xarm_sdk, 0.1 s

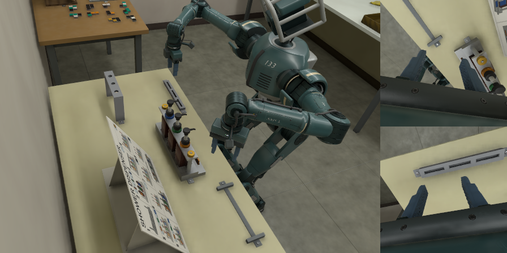R 400 -291 132, 0 0 -100, 1 100 0, 63. L 470 350 231, 0 0 -100, 68 -73 0, 63. Base. Camera 909 898 995, -34 -63 -69, -91 40 9
right.set_servo_cartesian([400.4, -290.6, 132.3, 180.0, 0.0, 179.3])
right.set_gripper_position(484)
left.set_servo_cartesian([469.8, 350.0, 231.3, -179.9, 0.1, 43.1])
left.set_gripper_position(485)
base.move(0.0, 0.0, 0.0)

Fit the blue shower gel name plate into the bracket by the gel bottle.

finish()
